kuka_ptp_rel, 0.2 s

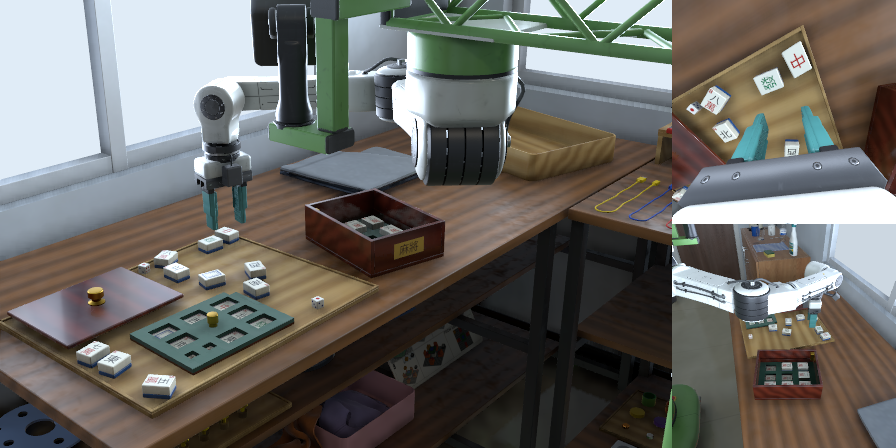R joints 48 87 -94 77 -92 86 44, 877 -69 83, 0 0 -100, -26 -97 0, 48. Torso joints 312. Base. Camera -253 926 675, 61 -70 -38, -76 -65 -1

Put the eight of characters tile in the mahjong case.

PTP_REL {A1 -7.84, A2 -0.70, A3 -0.29, A4 -6.27, A5 0.08, A6 -0.71, A7 -16.51}
